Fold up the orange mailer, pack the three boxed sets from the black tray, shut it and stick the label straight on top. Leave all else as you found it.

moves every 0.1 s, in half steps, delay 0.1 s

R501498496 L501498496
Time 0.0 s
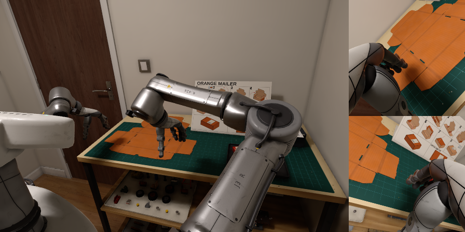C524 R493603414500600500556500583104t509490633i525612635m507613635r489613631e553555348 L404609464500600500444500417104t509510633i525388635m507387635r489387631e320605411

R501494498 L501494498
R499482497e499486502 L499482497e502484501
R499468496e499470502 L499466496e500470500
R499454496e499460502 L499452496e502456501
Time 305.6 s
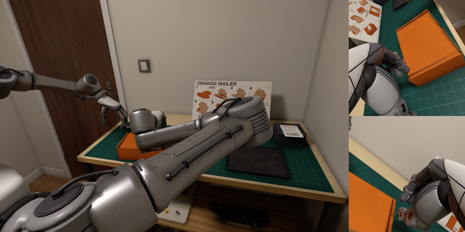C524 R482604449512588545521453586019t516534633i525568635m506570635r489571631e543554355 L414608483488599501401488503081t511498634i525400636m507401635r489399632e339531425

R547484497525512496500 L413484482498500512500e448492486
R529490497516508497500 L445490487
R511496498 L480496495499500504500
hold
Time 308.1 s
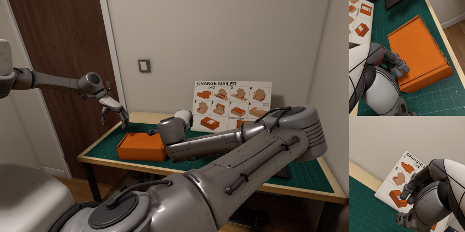C524 R509602443517582554525443578024t515531634i525570635m507571635r489571631e567557346 L423606475483598500402483503081t511498634i525400636m507400635r489399632e352529416

hold
hold
hold
hold
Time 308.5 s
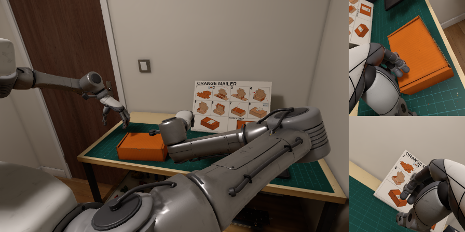C524 R509602443517582554525443578024t515531634i525570635m507571635r489571631e567557346 L423606475483598500402483503081t511498634i525400636m507400635r489399632e352529416

hold
Re505530498
Re508568496
Re504592495
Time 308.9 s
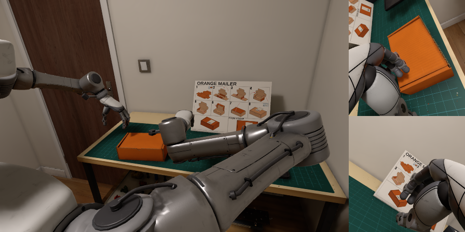C524 R509602443517582554525443579024t515531634i525570635m507571635r489571631e567563345 L423606475483598500402483503081t511498634i525400636m507400635r489399632e352529416

Re500594494
Re494606492
Re485608495
Re475606498
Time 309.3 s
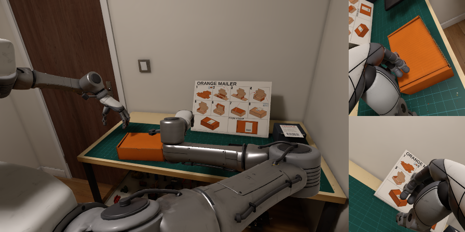C524 R509601443517583554525444579024t515531634i525570635m507571635r489571631e567584344 L423606475483598500402483503081t511498634i525400636m507400635r489399632e352529416

Re469608498
Re460608499
Re449608499
Re441606500
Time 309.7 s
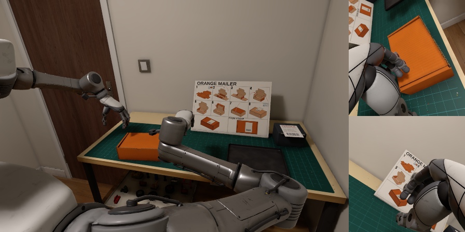C524 R509601443517583554525444579024t515531634i525570635m507571635r489571631e559606343 L423606475483598500402483503081t511498634i525400636m507400635r489399632e352529416

Re429604503
Re420600504
R501498498e414590504
R530500498505504498500e450564485
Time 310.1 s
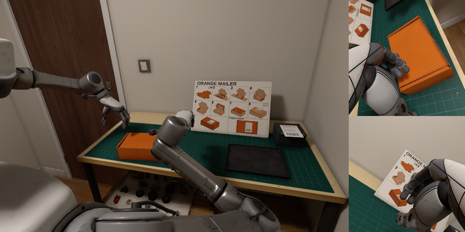C524 R510601443516582554525443579024t515531634i525570635m507571635r489571631e543626343 L423606475483598500402483503081t511498634i525400636m507400635r489399632e352529416

R572504500513506494500e502532456
R602506499517506493500
R611506498517506493500
R608504500517506493500
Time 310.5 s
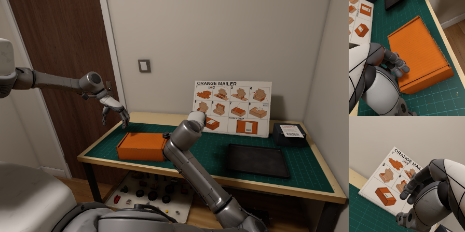C524 R529603443522576561525435572024t515531634i525570635m507571635r489571631e547631332 L423606475483598500402483503081t511498634i525400636m507400635r489399632e352529416

R606504501517508493500e530502445
R606504501517508493500
R608504500517506493500
R608506500517506493500
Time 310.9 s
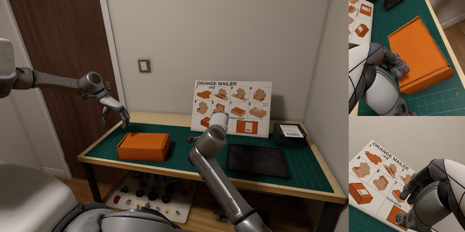C524 R552603444528568568525426563024t515531634i525570635m507571635r489571631e553631320 L423606475483598500402483503081t511498634i525400636m507400635r489399632e352529416

R606508499517506493500
R604510498515506495500
R605512496513506494500e500508483
R604518494512504491500e498508487
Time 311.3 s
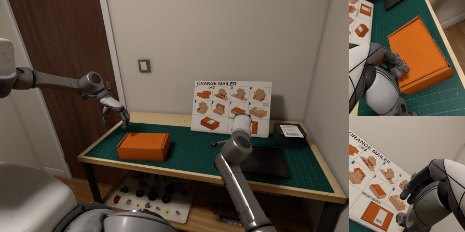C524 R575605445534559573524419554024t515531634i525570635m507571635r489571631e554633314 L423606475483598500402483503081t511498634i525400636m507400635r489399632e352529416

R605524490512502491500
R604526487509500493500
R602528487507500492500
R602528487508500490500
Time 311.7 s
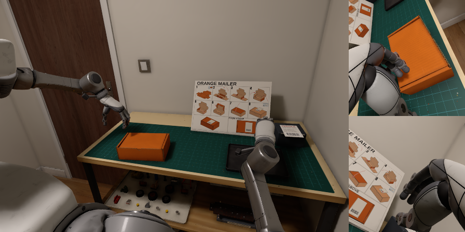C524 R598611443537552577519415549024t515531634i525570635m507571635r489571631e553635312 L423606475483598500402483503081t511498634i525400636m507400635r489399632e352529416

R600530486508500490500
R600530486507500492500
R600530486507500492500
R594532499507500492500
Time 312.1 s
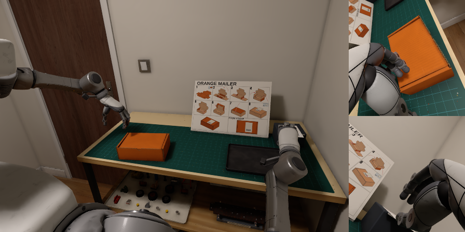C524 R620618440540546579513411545024t515531634i525570635m507571635r489571631e550635319 L423606475483598501402483503081t511498634i525400636m507400635r489399632e352529416

R578538519
R498498499500500500500
hold
hold
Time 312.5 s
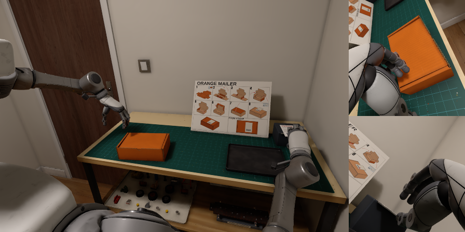C524 R625619441540544581511410543024t515530634i525570635m506571635r489571631e550633323 L423606475483598500402483503081t511498634i525400636m507400635r489399632e352529416

hold
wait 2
R501496498
R506492494500504500500
R518488489503508499500
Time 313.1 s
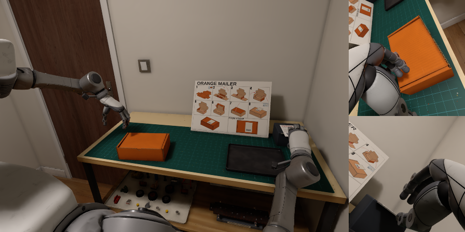C524 R626618440541544580512410543024t515530634i525570635m506571635r489571631e550633323 L423606475482598500402482503081t511498634i525400636m507400635r489399632e352529416

R529484485503512499500e502494507
R536484481499514502500e507490505
R538488482497514503500e506490506
R535496485494514504500e506492508
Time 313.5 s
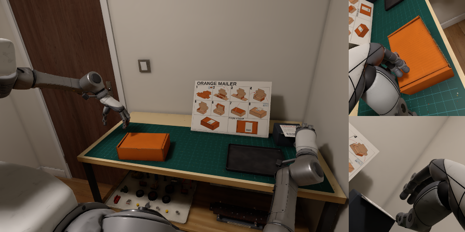C524 R634616436548544576517410541024t515530634i525570635m506571635r489571631e551632323 L423606475483598500402482503081t511498634i525400636m507400635r489399632e352529416

R524502491490508505500e504492508
R511508500485502505500e504490508
R491510507484496503500e504490508
R481510512486490504500e504492508
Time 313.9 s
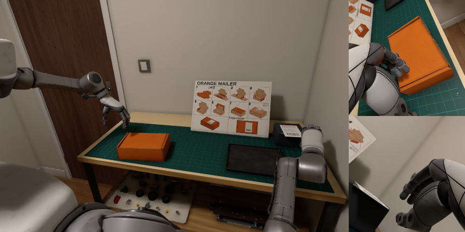C524 R637619436548552571520415549024t515530634i525570635m506571635r489571631e552630323 L423606475482598500402482503081t511498634i525400636m507400635r489399632e352529416

R473506516489486502500e506490508
R471500515490484499500e506490506
R475498512492488499500e505492504
R483498507496492501500e505494504
